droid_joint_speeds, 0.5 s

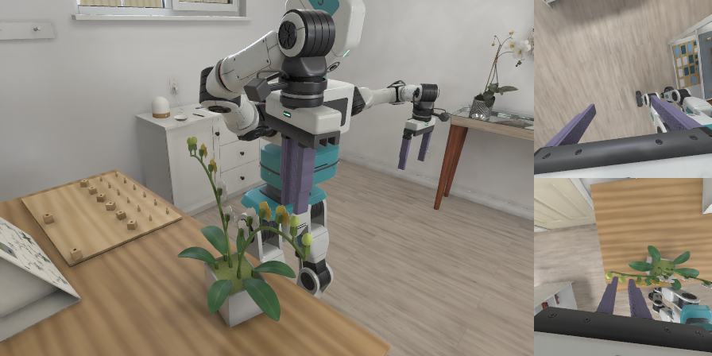R joints 132 44 -117 45 -72 113 95, 504 -476 429, 0 0 -100, -99 13 0, 24. L joints 132 93 -117 136 -80 102 -135, 280 359 217, 0 0 -100, 0 -100 0, 128. Torso joints 392. Base. Camera 863 -833 713, -70 57 -43, 63 78 2

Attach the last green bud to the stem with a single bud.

[0.14, -0.06, 0.07, 0.57, 0.26, -0.03, 0.67, 0.29, 0.00, 0.00, 0.00, 0.00, 0.00, 0.00, 0.00, 0.00, 0.001, 0.000, 0.000, 0.000]
